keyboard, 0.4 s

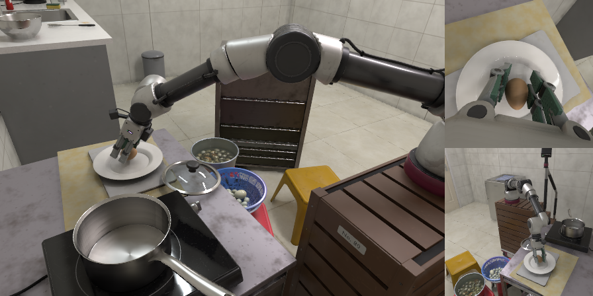R -299 539 813, -48 87 11, 23 0 97, 40. Camera 597, 2 54 84, 100 -3 0

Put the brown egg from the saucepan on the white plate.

> f1 w1 e1 x2
